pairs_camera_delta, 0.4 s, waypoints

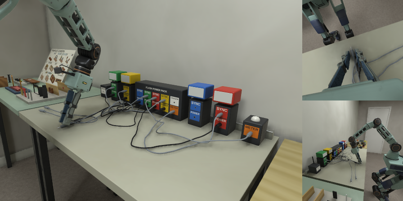R -329 69 755, -31 95 -4, -71 -20 68, 22. Base. Camera 312, 2 -96 -27

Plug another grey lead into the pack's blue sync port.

position x=+1 y=+9 z=+3 rotation rx=-0.1 ry=+1.9 rz=+0.5 | base forward=+0 left=+0 turn_left=+0.0
